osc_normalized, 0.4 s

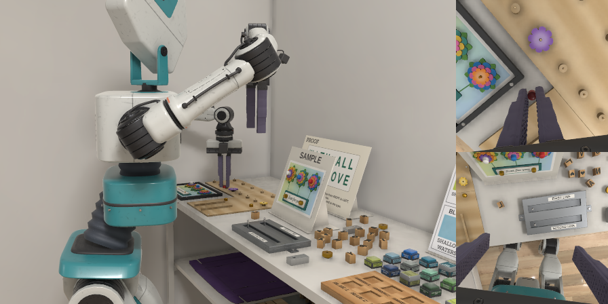R 371 31 304, 0 0 -100, 0 -100 0, 128. L 344 438 48, 1 0 -100, 96 -26 1, 13. Base. Camera 59 -1370 448, 16 98 -15, 99 -16 0

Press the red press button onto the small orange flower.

[0.000, 0.000, 0.000, 0.000, 0.000, 0.000, -1.00, -0.341, 0.267, -0.015, 0.001, -0.003, 0.198, 1.00, 0.000, 0.000, 0.000]
